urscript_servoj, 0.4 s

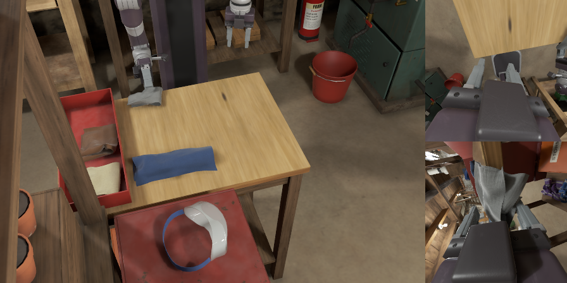R joints 9 78 69 58 -9 -100 86, 403 -209 800, 96 0 -27, -27 -1 -96, 82. L joints -9 35 17 106 9 19 -19, 440 118 979, 5 -6 -100, -33 -94 4, 50. Torso joints 816. Base. Camera 1674 -250 1874, -66 14 -74, 24 97 -3
servoj([0.1549, 1.3641, 1.2020, 1.0183, -0.1494, -1.7389, 1.4943]) # right
rq_move(32) # right
servoj([-0.1556, 0.6126, 0.2965, 1.8456, 0.1506, 0.3325, -0.3260]) # left
rq_move(121) # left
set_torso([0.816])
set_base([0.000, 0.000, 0.0000])

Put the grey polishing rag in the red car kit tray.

servoj([0.1668, 1.3367, 1.2279, 1.0473, -0.1620, -1.7615, 1.4866]) # right
rq_move(60) # right
set_base([0.000, 0.000, -0.0001])
